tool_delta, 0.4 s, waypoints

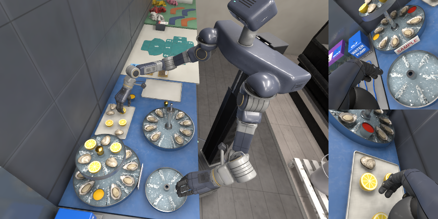R -196 825 771, 0 100 0, -55 0 -84, 51, tips 15 13 125, 23 79 126, 6 80 125, -10 40 66, -21 39 59. L 163 722 258, 0 100 0, 100 0 -1, 96, tips 15 12 123, 21 -106 124, 4 -106 125, -13 -107 122, -28 -104 102. Base. Camera 910, 5 73 68, 100 -6 0

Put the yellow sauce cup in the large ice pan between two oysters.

R436379500500500553512t500494500i500507500m500506500r500500500l500500500 L500500500 B500500500
